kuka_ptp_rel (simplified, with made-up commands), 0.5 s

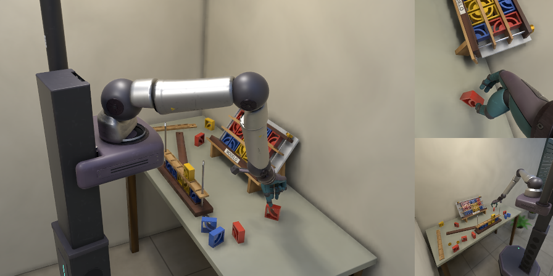R joints 46 80 28 93 -31 -15 -51, 566 -121 78, 15 -17 -97, 85 53 4, 35, tips 15 22 124, 24 72 125, 6 72 125, -10 40 66, -21 39 59. Torso joints 888. Base. Camera -363 -1013 960, 51 73 -45, 83 -56 4

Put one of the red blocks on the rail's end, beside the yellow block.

PTP_REL {A1 -0.44, A2 2.49, A3 -0.33, A4 -1.93, A5 -0.58, A6 -0.52, A7 -0.23}
GRIP(32.7)
SET_thumb({thumb_x 0.8, thumb_y 2.4, thumb_z -0.1})
SET_index({index_x 0.0, index_y -2.5, index_z 0.0})
SET_middle({middle_x 0.0, middle_y -2.2, middle_z 0.3})
